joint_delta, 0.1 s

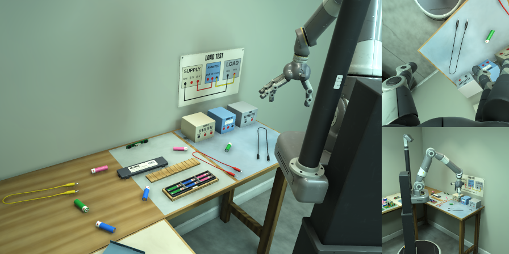R joints 4 16 4 115 -15 57 -96, 529 9 255, 1 3 -100, 15 99 3, 135, tips 0 -81 176, 30 124 157, 0 78 178, -30 125 157. Torso joints 835. Base. Camera -712 508 753, 88 -5 -47, -2 -100 6

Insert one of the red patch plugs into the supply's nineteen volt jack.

R476485496556547441627484t500508500i500500500m500489500r500500500 B500500500
